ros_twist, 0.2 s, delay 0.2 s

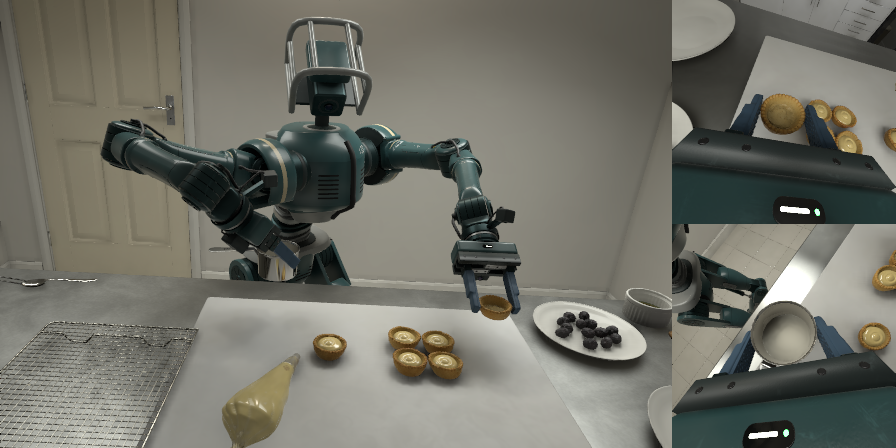R 329 -390 1034, 3 69 -73, 100 -2 2, 79. L 670 -190 1005, 63 -60 -49, -69 -72 0, 58. Camera 968 -914 1418, -64 68 -36, 71 70 6

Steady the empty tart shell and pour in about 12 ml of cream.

right_twist: {linear: {x: 0.149, y: 0.079, z: 0.040}, angular: {x: -0.06, y: -0.08, z: -0.05}}
right_gripper: {position: 0.069}
left_twist: {linear: {x: -0.177, y: 0.019, z: -0.001}, angular: {x: -0.01, y: 0.03, z: -0.40}}
left_gripper: {position: 0.057}
